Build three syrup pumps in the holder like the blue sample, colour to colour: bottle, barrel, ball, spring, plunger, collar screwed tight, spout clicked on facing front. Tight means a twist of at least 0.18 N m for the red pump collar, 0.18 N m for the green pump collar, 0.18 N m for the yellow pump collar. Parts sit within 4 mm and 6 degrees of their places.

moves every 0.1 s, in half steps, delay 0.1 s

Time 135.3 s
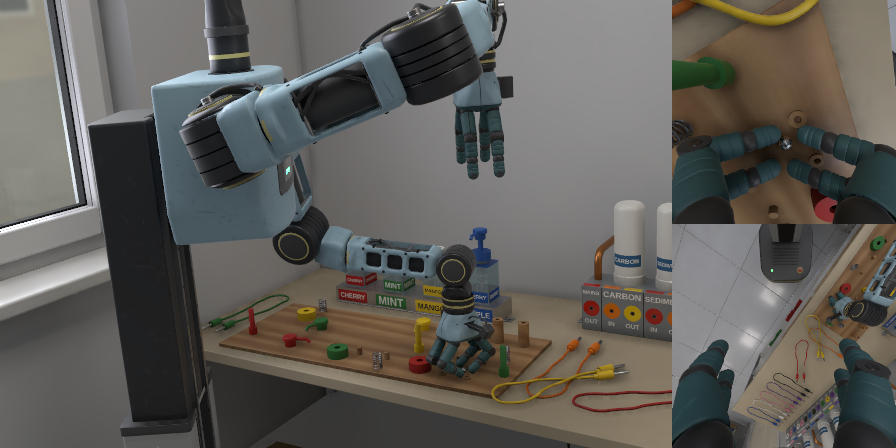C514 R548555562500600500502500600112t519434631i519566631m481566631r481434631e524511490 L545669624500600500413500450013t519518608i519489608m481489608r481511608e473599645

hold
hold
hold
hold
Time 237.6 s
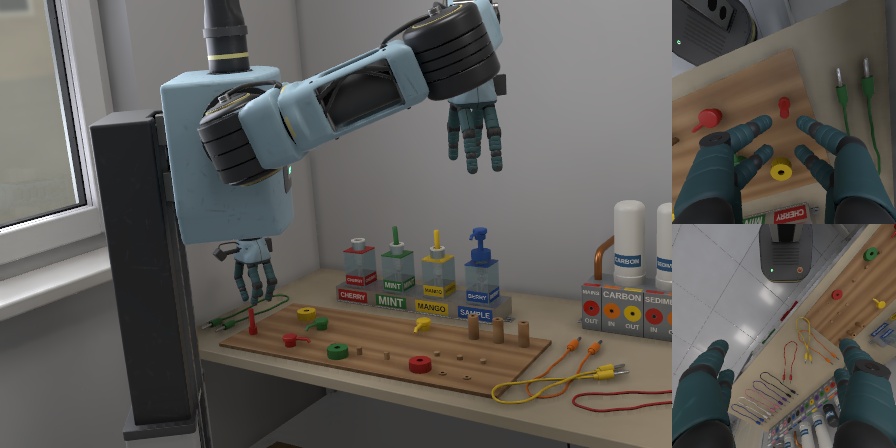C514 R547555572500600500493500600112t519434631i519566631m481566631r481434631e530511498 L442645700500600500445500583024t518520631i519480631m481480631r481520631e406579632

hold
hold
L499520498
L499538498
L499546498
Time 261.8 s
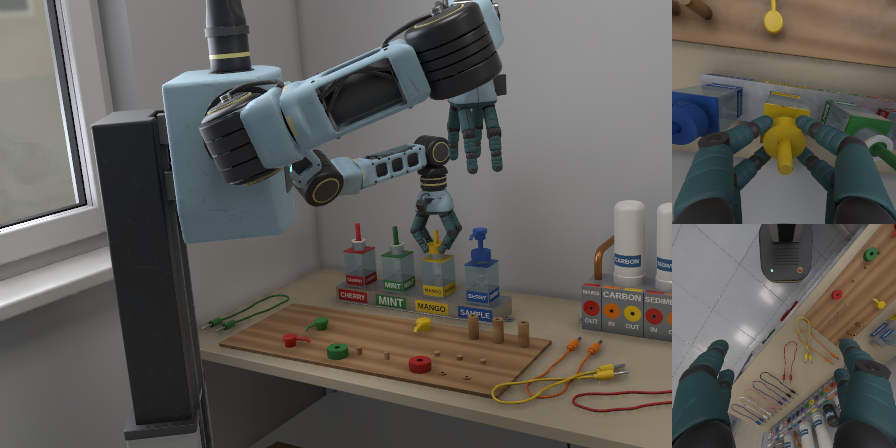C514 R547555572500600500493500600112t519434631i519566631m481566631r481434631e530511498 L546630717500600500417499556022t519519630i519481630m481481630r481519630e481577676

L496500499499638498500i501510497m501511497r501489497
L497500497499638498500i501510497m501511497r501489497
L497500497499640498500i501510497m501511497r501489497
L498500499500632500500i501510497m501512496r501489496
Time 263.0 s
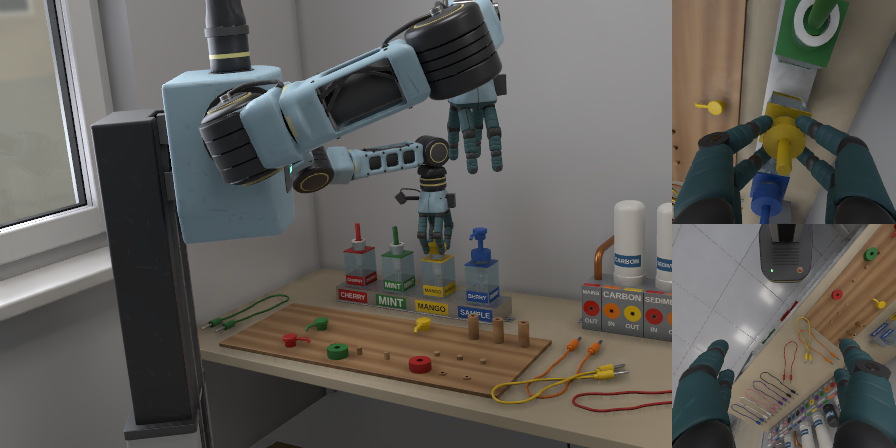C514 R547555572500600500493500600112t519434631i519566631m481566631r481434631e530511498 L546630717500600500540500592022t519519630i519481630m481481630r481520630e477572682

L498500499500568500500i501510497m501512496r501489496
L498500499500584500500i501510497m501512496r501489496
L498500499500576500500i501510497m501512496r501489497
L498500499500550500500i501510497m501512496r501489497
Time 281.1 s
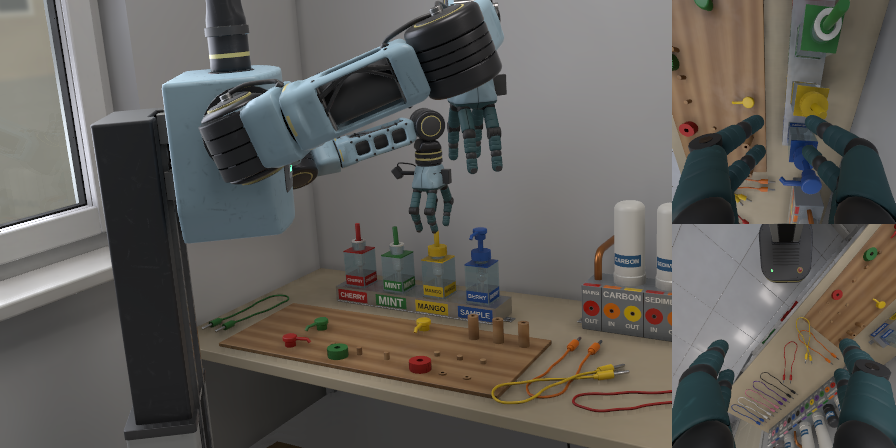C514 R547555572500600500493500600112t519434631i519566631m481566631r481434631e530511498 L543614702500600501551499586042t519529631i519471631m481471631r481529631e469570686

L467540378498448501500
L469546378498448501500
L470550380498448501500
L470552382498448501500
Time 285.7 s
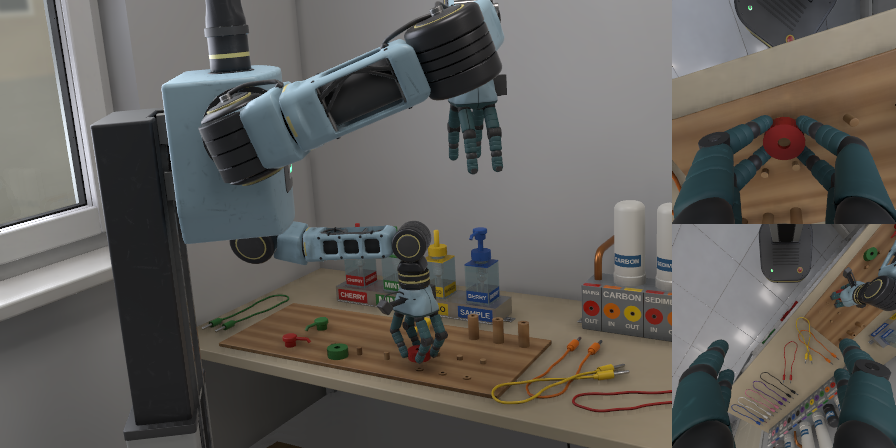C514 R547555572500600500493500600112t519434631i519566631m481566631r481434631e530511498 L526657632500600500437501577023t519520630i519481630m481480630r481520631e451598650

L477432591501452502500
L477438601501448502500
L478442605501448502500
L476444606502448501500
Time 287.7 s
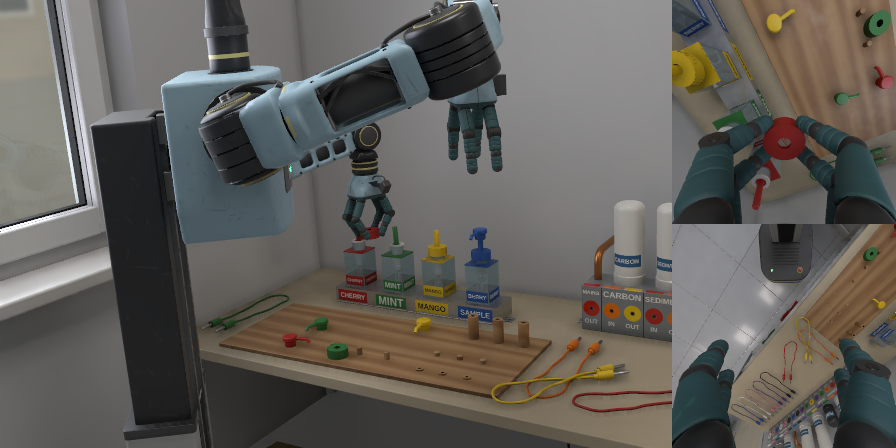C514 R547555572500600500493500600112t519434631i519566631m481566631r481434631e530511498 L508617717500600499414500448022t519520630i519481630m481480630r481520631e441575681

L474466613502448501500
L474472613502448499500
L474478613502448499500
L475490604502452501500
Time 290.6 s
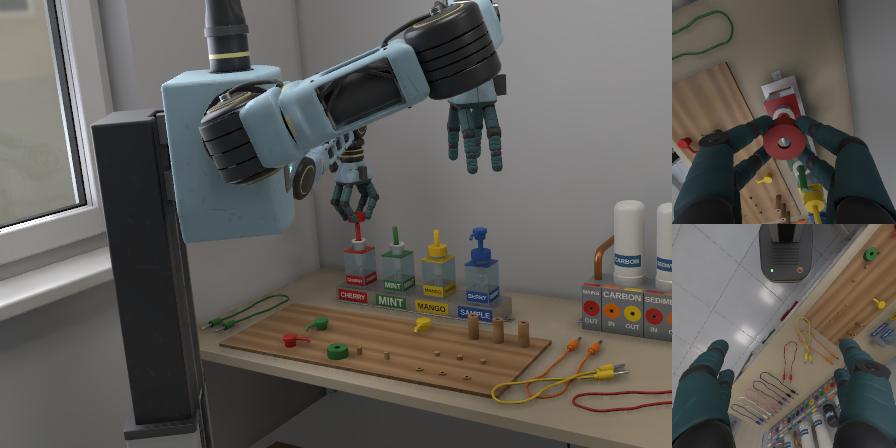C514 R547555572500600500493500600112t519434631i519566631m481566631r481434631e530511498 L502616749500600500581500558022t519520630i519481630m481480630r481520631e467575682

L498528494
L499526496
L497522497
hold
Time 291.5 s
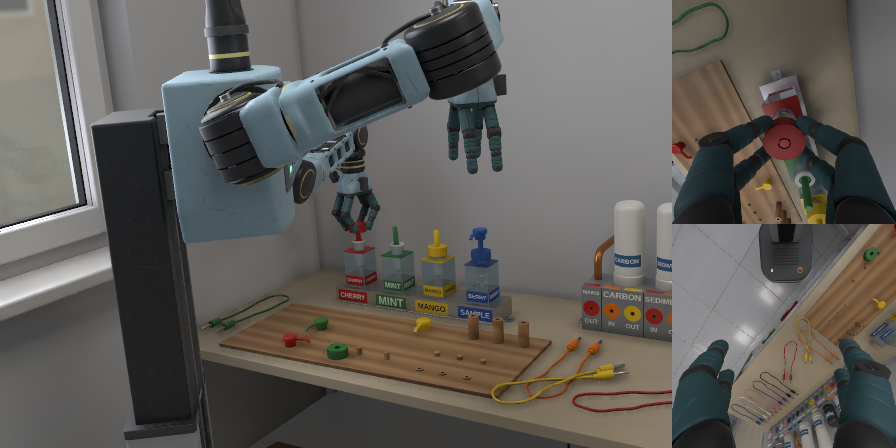C514 R547555572500600500493500600112t519434631i519566631m481566631r481434631e530511498 L502622749500600500581500558022t519520630i519481630m481480630r481520631e467577681

L498538499500482500500
L498532499502482499500
L498524499502482499500
L498516499502490499500
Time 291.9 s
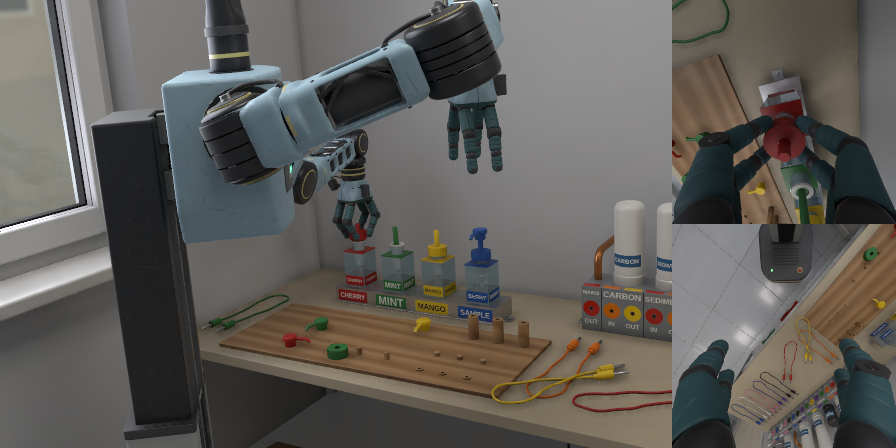C514 R547555572500600500493500600112t519434631i519566631m481566631r481434631e530511498 L502627749500600499576500565022t519520630i519481630m481480630r481520631e468578680

L498510499500532500500
L497506497500582500500
L497502497500620500500
L497500497500640500500
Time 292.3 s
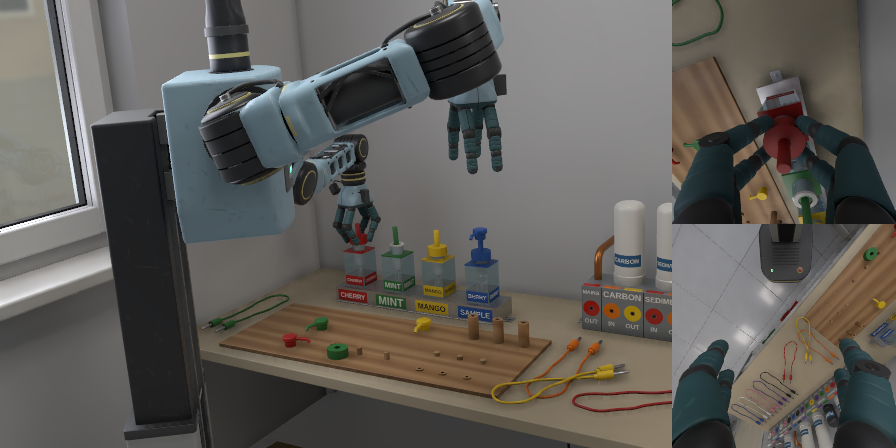C514 R547555572500600500493500600112t519434631i519566631m481566631r481434631e530511498 L502630749500600500583500555022t519520630i519481630m481480630r481520631e468578680

L497500497500646500500
L498500499499648498500i500510497r500487496
L497500497499648498500
L497500497499648498500
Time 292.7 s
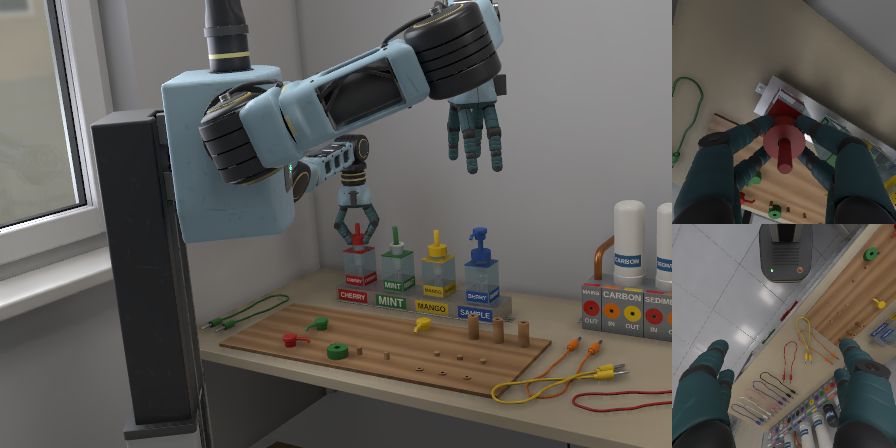C514 R547555572500600500493500600112t519434631i519566631m481566631r481434631e530511498 L502630749500600500598501480022t519520630i519481630m481480630r481520631e464576682

L497502497500648500500
L498500499500648500500
L497500497500648500500
L497500497499648498500
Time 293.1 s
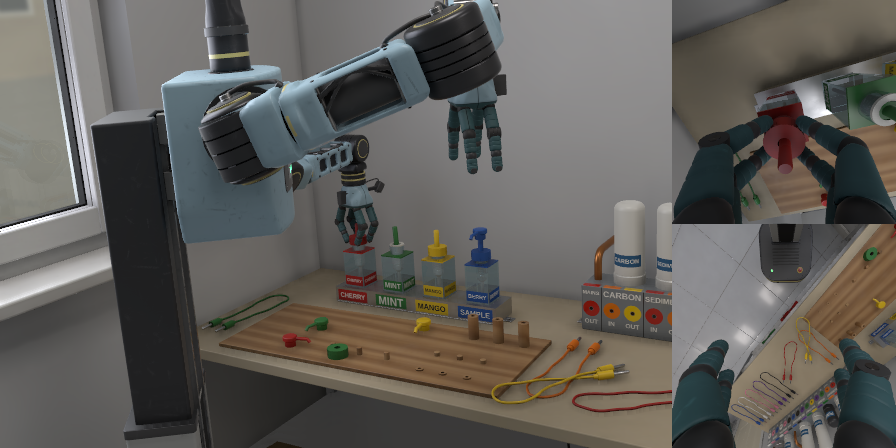C514 R547555572500600500493500600112t519434631i519566631m481566631r481434631e530511498 L502630749500600501552501415023t519520630i519481630m481480630r481520631e460574684

L497502497499648498500
L496500499500648500500
L496500499500648500500
L496500499498648501500
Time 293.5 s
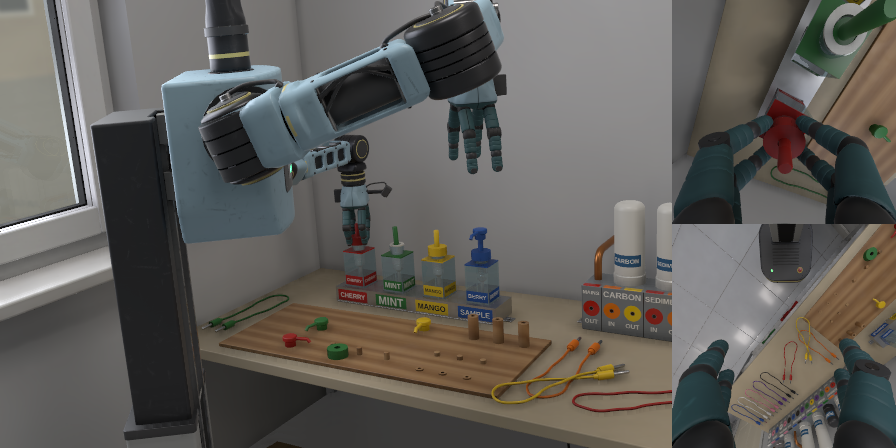C514 R547555572500600500493500600112t519434631i519566631m481566631r481434631e530511498 L502630749500600501473501404023t519520630i519481630m481480630r481520631e457571686

L498502499498648501500
L498500499500648500500
L497500497499648498500
L498500499499648498500
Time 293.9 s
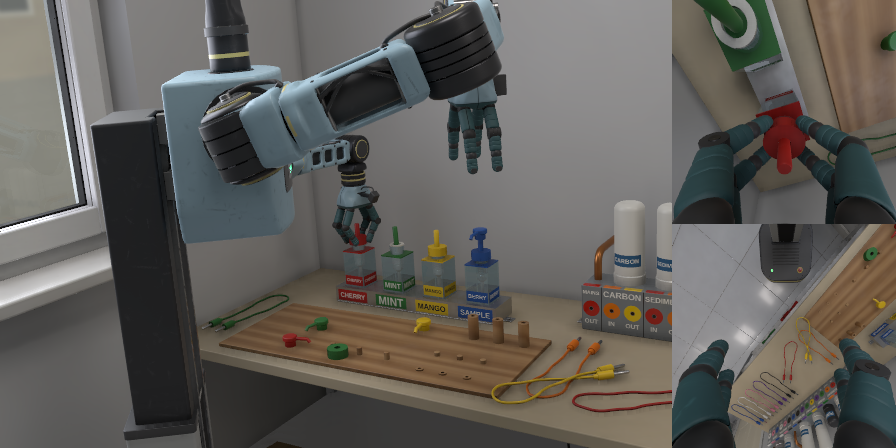C514 R547555572500600500493500600112t519434631i519566631m481566631r481434631e530511498 L502630749500600500411500454023t519520630i519481630m481480630r481520631e455568688

L498502499500648500500
L498500499500648500500
L498500499500648500500
L498500499500648500500
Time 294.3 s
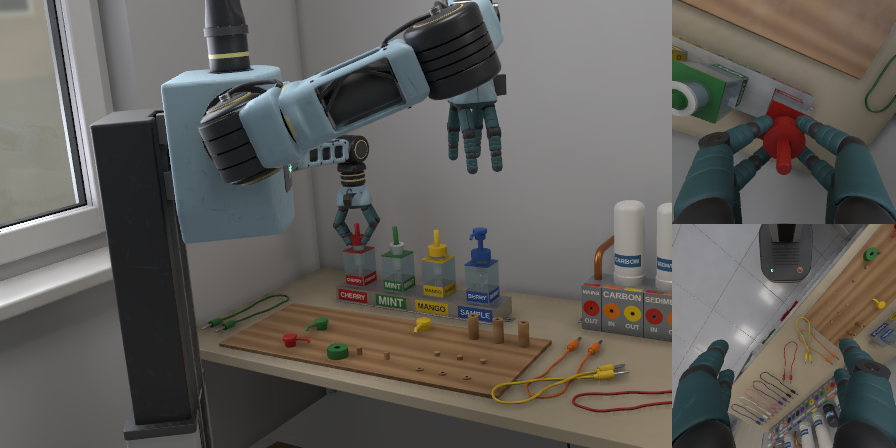C514 R547555572500600500493500600112t519434631i519566631m481566631r481434631e530511498 L502630749500600500406500533023t519520630i519481630m481480630r481520631e454565690

L498500499500648500500
L498500499500648500500
L498500499500648500500
L498500499500640500500
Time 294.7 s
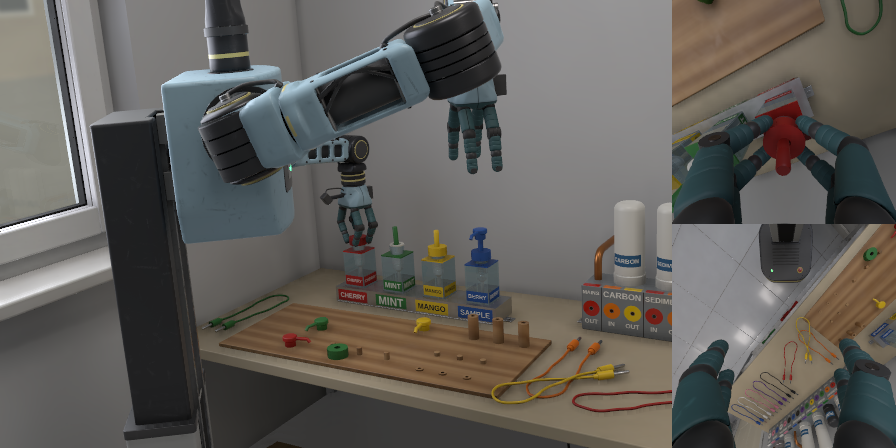C514 R547555572500600500493500600112t519434631i519566631m481566631r481434631e530511498 L502630749500600500460500592022t519519630i519481630m481480630r481520631e453562691

L498500499500602500500
L498500499500558500500
hold
hold
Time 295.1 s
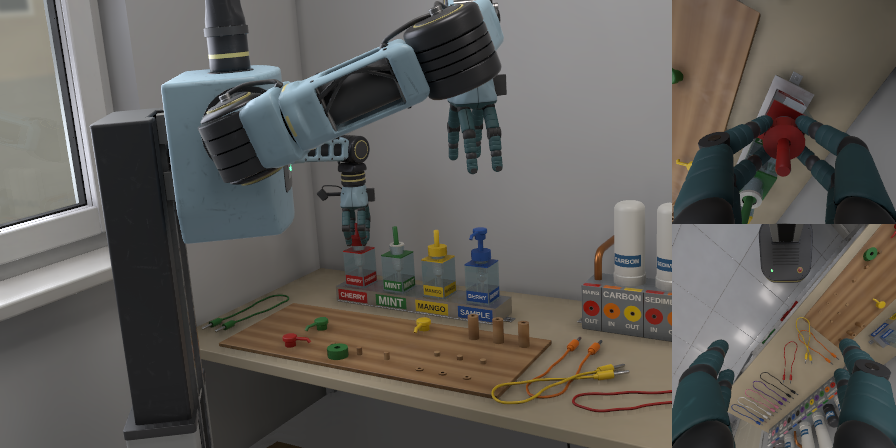C514 R547555572500600500493500600112t519434631i519566631m481566631r481434631e530511498 L502630749500600500521500598022t519519630i519481630m481480630r481520630e453561692

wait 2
Lt500498500i500505499m500506499r500493498
Lt500501500i500501500m500501500r500501500
Lt500502500i500498500m500498500r500502500
Lt500504500i500496500m500496500r500504500
Lt500504500i500496500m500496500r500504500
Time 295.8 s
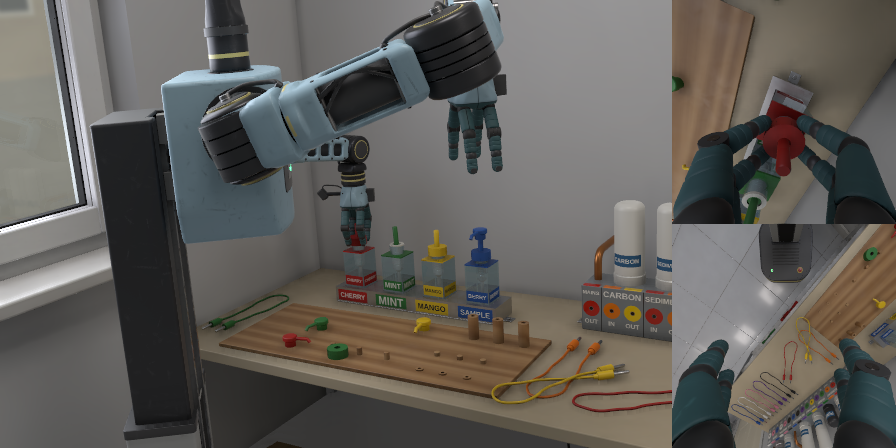C514 R547555572500600500493500600112t519434631i519566631m481566631r481434631e530511498 L502630749499600500525500597026t519521630i519479631m481478630r481522631e453560692

hold
hold
hold
L496496495500476500500
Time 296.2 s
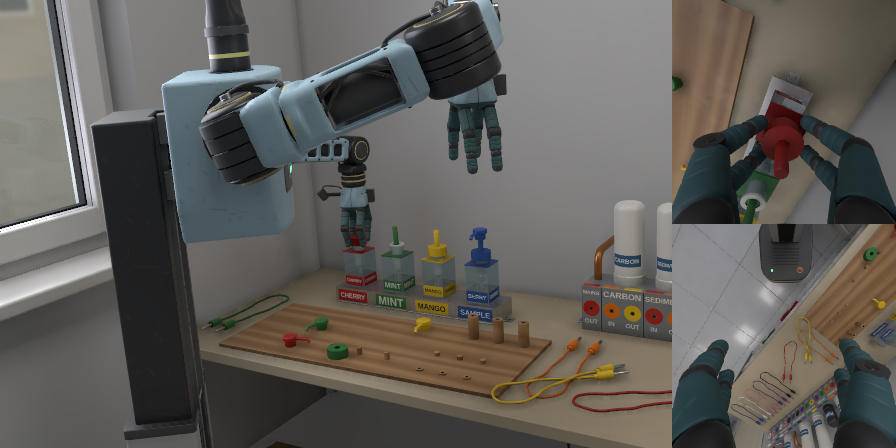C514 R547555572500600500493500600112t519434631i519566631m481566631r481434631e530511498 L502631749499600500524500597033t519525630i519476631m481475630r481525631e453561692

L497496497500436500500t500501500i500498500r500501500
L497496497500396500500t500502500m500499500
L497496497500372500500i500498500m500498500e503508497
L499496496500364500500r500501500
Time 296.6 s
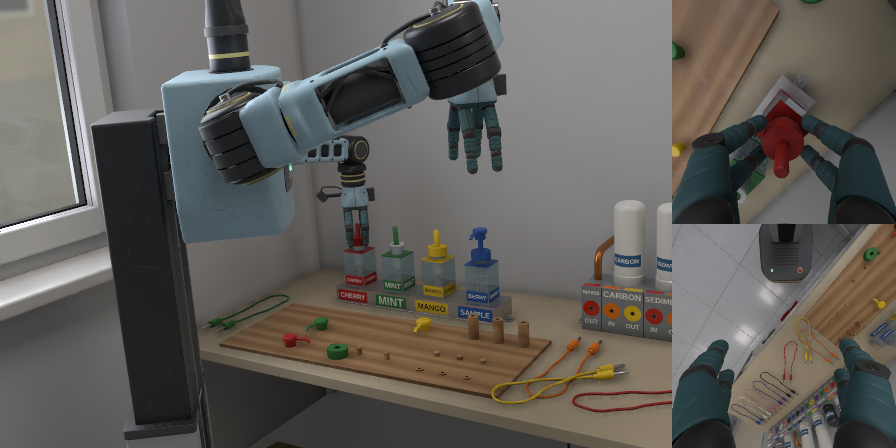C514 R547555572500600500493500600112t519434631i519566631m481566631r481434631e530511498 L501630749499600500488500599035t519526630i519474631m481475630r481526631e453561691

L499498496502360499500
L499498496500360500500
L499498496500358500500
L497498497500358500500
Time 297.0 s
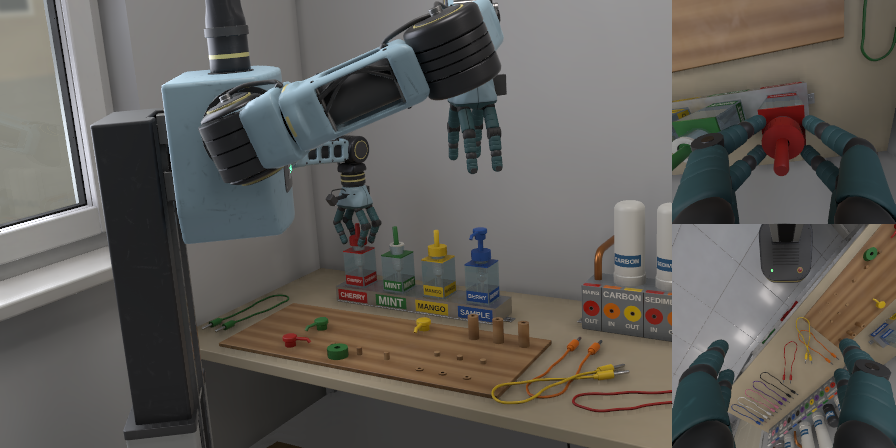C514 R547555572500600500493500600112t519434631i519566631m481566631r481434631e530511498 L502630749500600500422500563037t519527630i519474631m481473630r481527631e453563691

L497498497500358500500
L497498497500360500500
L497498497501360502500
L499498496501360502500
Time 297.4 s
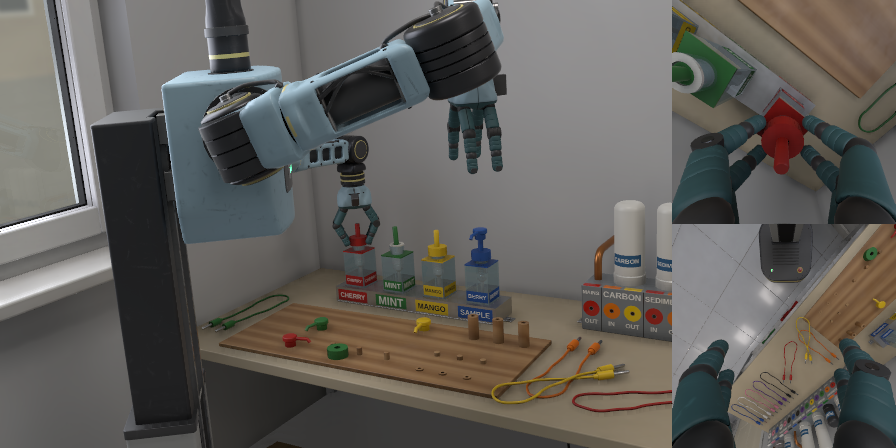C514 R547555572500600500493500600112t519434631i519566631m481566631r481434631e530511498 L502630749500600499401500490037t519527630i519473631m481473630r481527631e454566689

L499498496501358502500
L499498496502358499500
L498498499502358499500
L497498497500360500500
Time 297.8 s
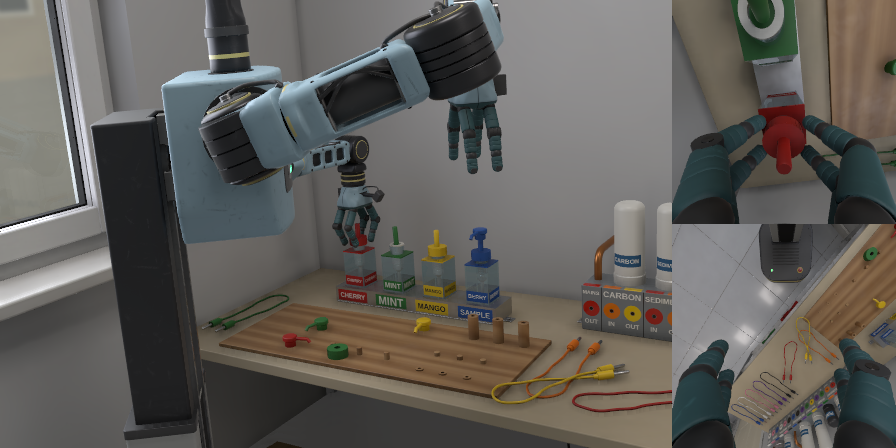C514 R547555572500600500493500600112t519434631i519566631m481566631r481434631e530511498 L502630749500600500437500423037t519527630i519473631m481473630r481527631e456569688

L498498499500360500500
L499498496500360500500e516514491
L499498496501358502500
L499498496501358502500
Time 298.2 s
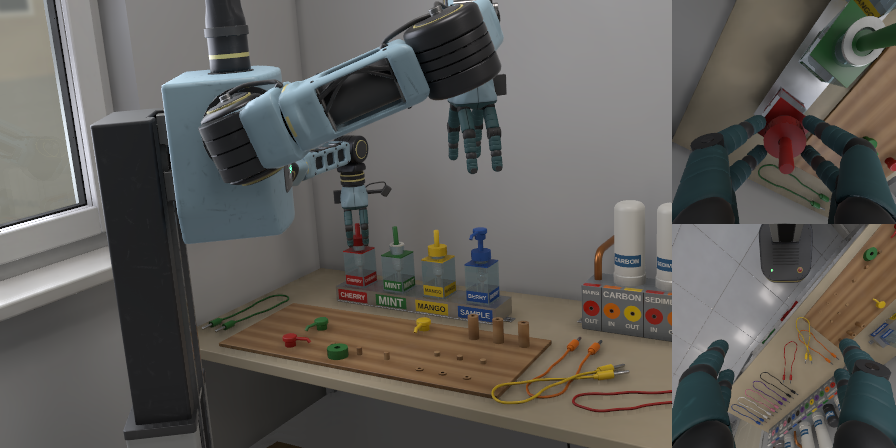C514 R547555572500600500493500600112t519434631i519566631m481566631r481434631e530511498 L502630749500600500509500400037t519527630i519473631m481473630r481527631e458572686

L499498496501358502500
L499498496501360502500
L499498498502360501500
L497498497502360501500
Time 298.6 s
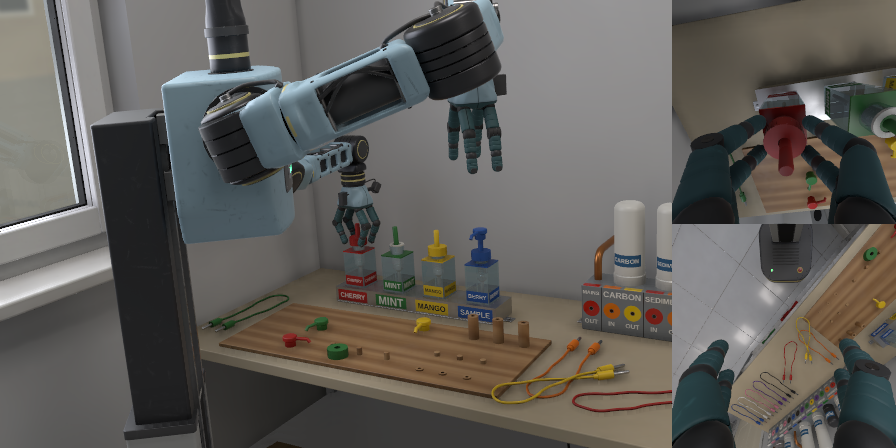C514 R547555572500600500493500600112t519434631i519566631m481566631r481434631e530511498 L502630749500600500577500436037t519527630i519473631m481473630r481527631e461574684

L497498497502358501500
L499498496500358500500t500489500i500510500m500511500r500489500e524510489
L499498496500358500500t500498500i500504500m500504500r500496500
L499498496500382500500t500498500i500503500
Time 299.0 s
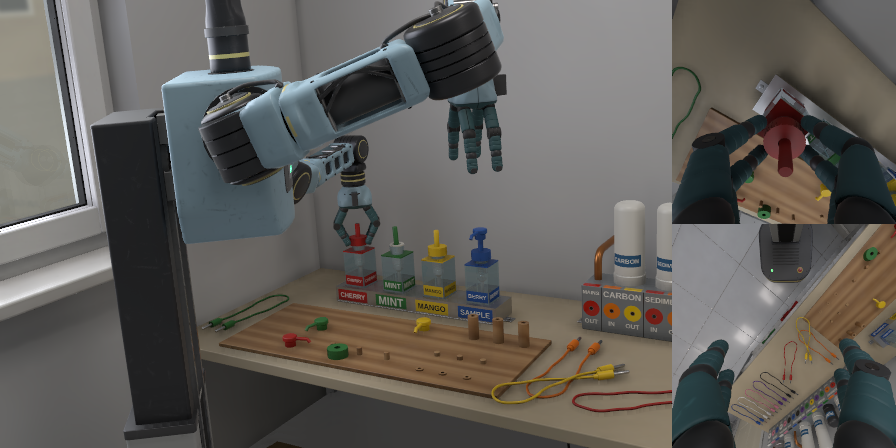C514 R547555572500600500493500600112t519434631i519566631m481566631r481434631e530511498 L502630749500600500600500510029t519522631i519477631m481477631r481523631e465577681

L499498498501424502500t499500500i500501500m500500501r500499500
Lt500495500i500506499m500506499r500494499
Lt500492498i500511497m500511497r500489497
L497498497500520500500t500491498i500513496m500513496r500487496
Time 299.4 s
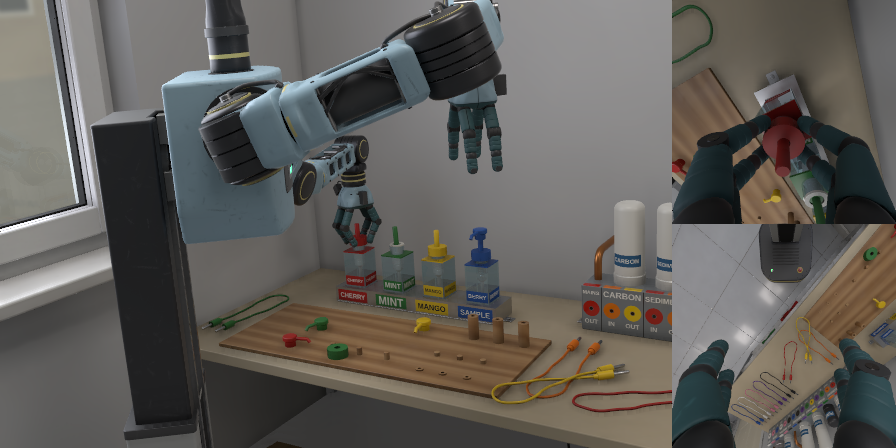C514 R547555572500600500493500600112t519434631i519566631m481566631r481434631e530511498 L502630749500600500587500550025t519521631i519479631m481479631r481521631e467578680

L497498497500564500500
L497498497499602498500
L497498497499626498500t500494498i500512496
L498498499499636498500r500488496
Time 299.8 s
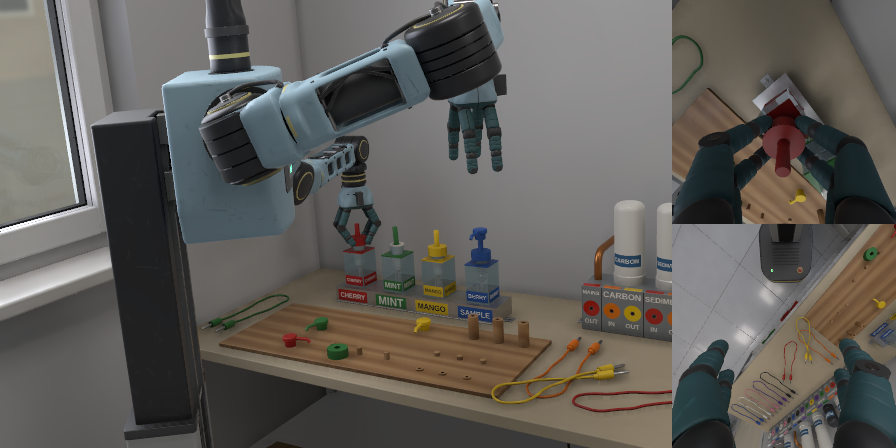C514 R547555572500600500493500600112t519434631i519566631m481566631r481434631e530511498 L502630749500600500598500517022t519519630i519480631m481480631r481520630e466577681

L498498499499638498500
L497498497499640498500
L497498497499640498500e474482516
L497498497499640498500
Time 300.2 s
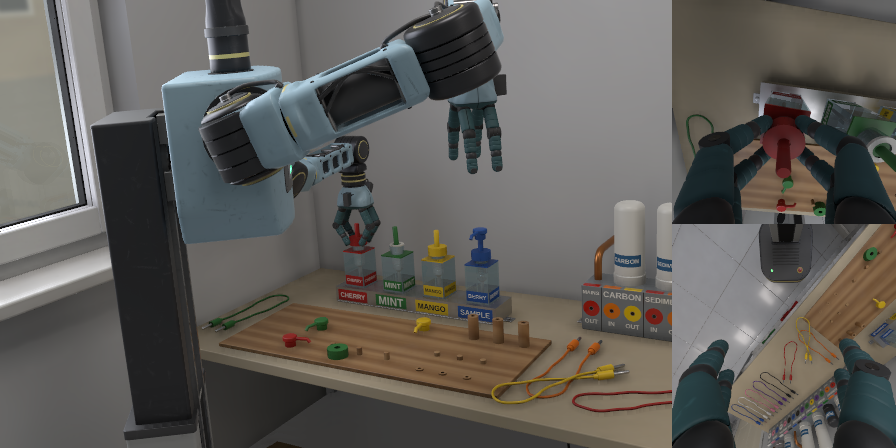C514 R547555572500600500493500600112t519434631i519566631m481566631r481434631e530511498 L502631749500600500583500444022t519519630i519481631m481481631r481520630e462575683

L497498497499638498500
L498498499499638498500
L498498499499638498500
L498498499499640498500
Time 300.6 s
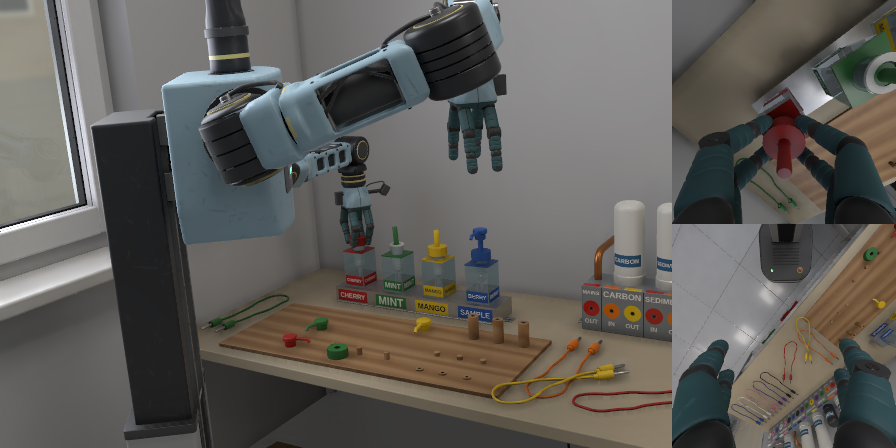C514 R547555572500600500493500600112t519434631i519566631m481566631r481434631e530511498 L502631749500600500521500402022t519519630i519481631m481481630r481520630e458573685

L497498497499640498500
L497498497500640500500
L497498497500640500500
L498498499499638498500
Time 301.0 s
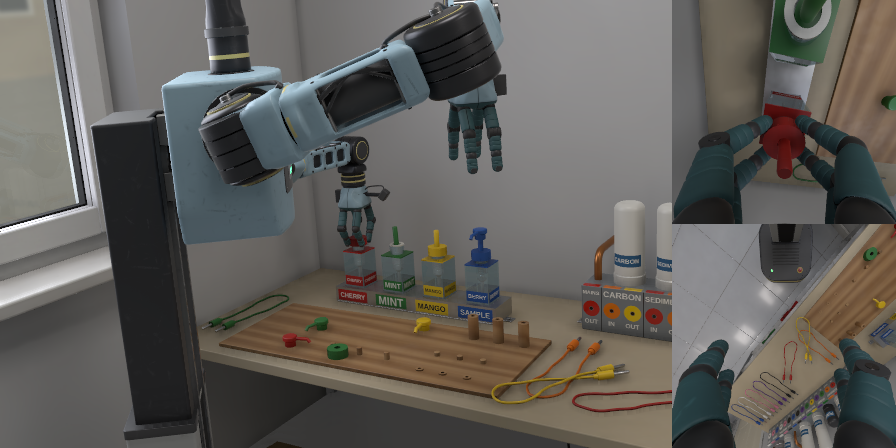C514 R547555572500600500493500600112t519434631i519566631m481566631r481434631e530511498 L502631749500600500446500416022t519519630i519481631m481481630r481520630e456570687

L497498497499638498500
L497498497499638498500
L497498497500640500500
L497498497500640500500
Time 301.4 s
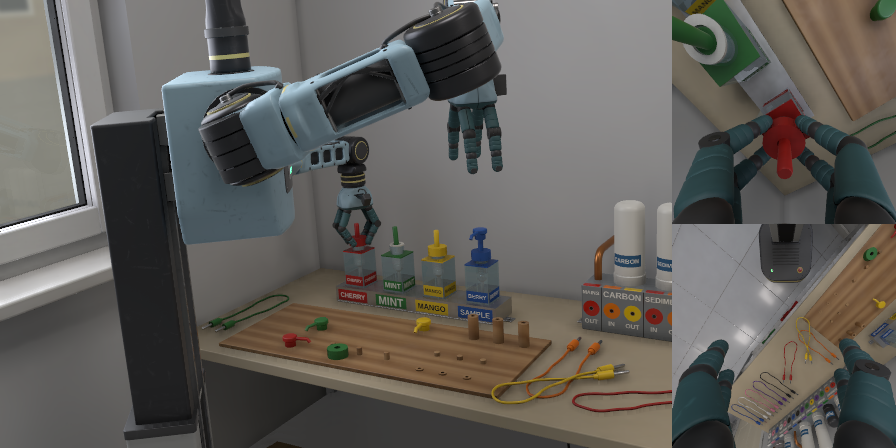C514 R547555572500600500493500600112t519434631i519566631m481566631r481434631e530511498 L502631749500600500403500477022t519519630i519481631m481481630r481520630e454567689

L498498499500640500500
L498498499500640500500
L497498497500640500500
L497498497500640500500
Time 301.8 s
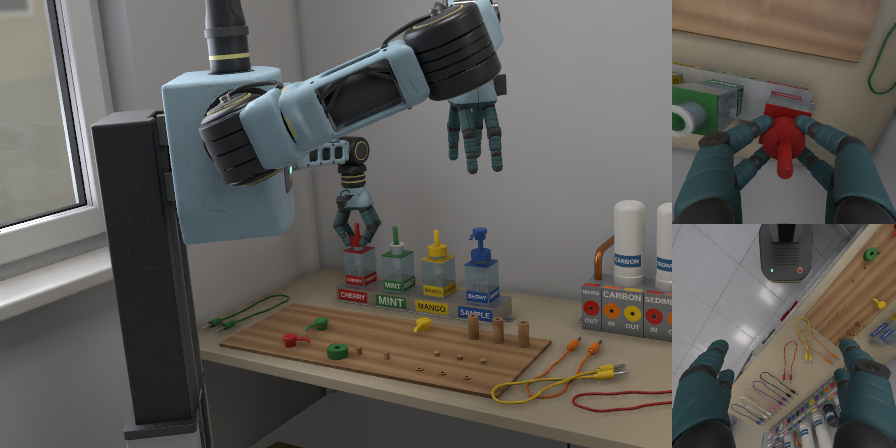C514 R547555572500600500493500600112t519434631i519566631m481566631r481434631e530511498 L502631749500600500414500551022t519519630i519481631m481481630r481519630e453565690

L497498497500638500500
L497498497500638500500
L498498499499640498500
L497498497499640498500
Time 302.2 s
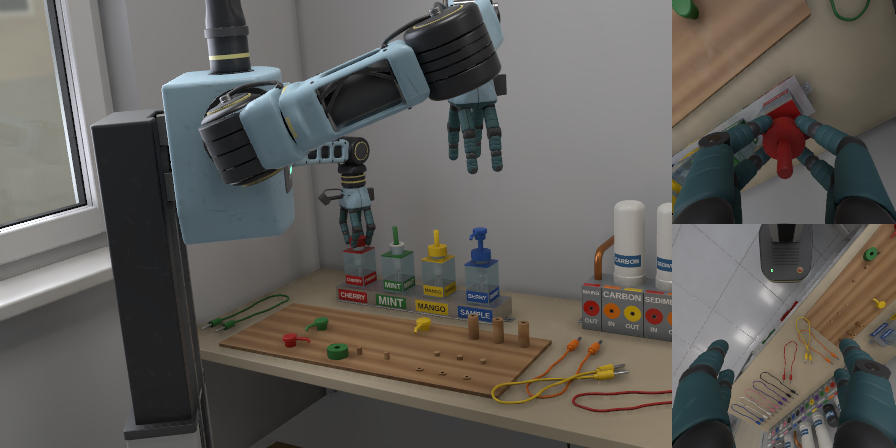C514 R547555572500600500493500600112t519434631i519566631m481566631r481434631e530511498 L502631749500600500474500597022t519519630i519481631m481481630r481519630e453562691

L497498497500640500500
L497498497500616500500
L497498497500576500500
hold
